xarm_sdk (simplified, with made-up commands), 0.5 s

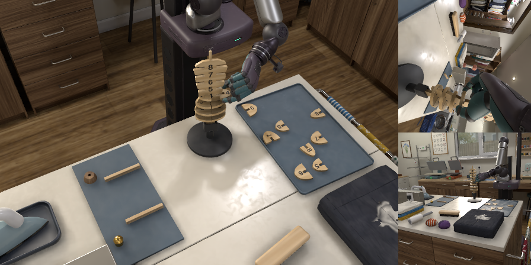R 466 -177 1084, -28 -83 -48, 94 -35 6, 22, tips 16 20 124, 16 71 125, 7 43 70, -10 40 62, -21 39 56. Base. Camera 1203 -714 1950, -56 34 -75, 51 86 1
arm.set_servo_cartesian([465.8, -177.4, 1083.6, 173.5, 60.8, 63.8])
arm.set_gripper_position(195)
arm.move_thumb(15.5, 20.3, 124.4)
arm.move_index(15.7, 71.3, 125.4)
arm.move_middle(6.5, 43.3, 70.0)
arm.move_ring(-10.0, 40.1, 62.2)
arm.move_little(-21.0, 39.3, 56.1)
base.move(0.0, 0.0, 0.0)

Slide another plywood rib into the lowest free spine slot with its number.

arm.set_servo_cartesian([469.9, -177.8, 1086.7, 193.1, 57.4, 80.6])
arm.set_gripper_position(63)
arm.move_thumb(15.3, 36.9, 120.6)
arm.move_index(17.4, 54.7, 121.5)
arm.move_middle(6.5, 43.3, 64.5)
arm.move_ring(-10.0, 40.6, 57.9)
arm.move_little(-20.9, 40.2, 53.1)
base.move(-0.1, -0.2, 0.0)
